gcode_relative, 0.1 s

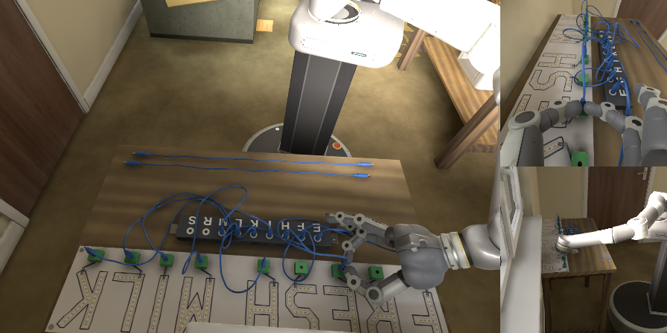R 658 184 52, 24 -77 -59, -95 -30 0, 2, tips 0 -15 159, 30 94 177, 0 11 162, -30 94 176. Base. Camera 892 53 645, -54 -19 -82, -35 94 2

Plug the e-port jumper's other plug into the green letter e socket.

G91 G1 X0.0 Y0.0 Z0.0 A0.0 B0.0 C0.0 S0.0
M100 (thumb) 0.0 2.0 -2.0
M100 (middle) 0.0 -3.0 -3.0
